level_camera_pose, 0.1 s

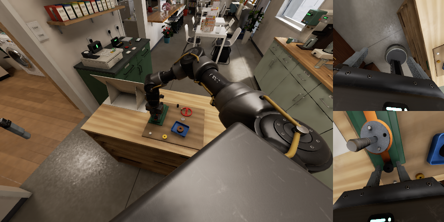R -78 635 489, 0 100 0, 94 0 -35, 42. L -542 351 154, 0 100 0, 82 0 57, 110. Head -35 49. Camera 711, 0 76 65, 100 0 0
R481659372500600500594500465042 L364588288500600500582500557110 E500500

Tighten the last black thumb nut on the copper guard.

R481659372500600500599500512042
